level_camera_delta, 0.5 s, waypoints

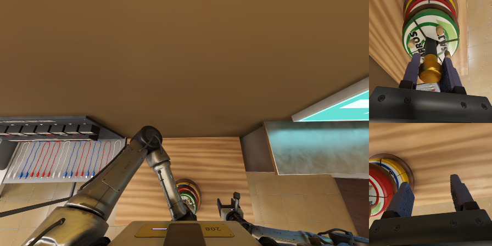R 220 768 -161, 0 92 38, 100 0 0, 64. L -2 685 -176, 0 100 0, -46 0 -89, 35. Base. Head 0 69. Camera 1878, 0 93 36, 100 0 0

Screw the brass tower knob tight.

R500500500 L502499500500532500511 B500500500 E499500
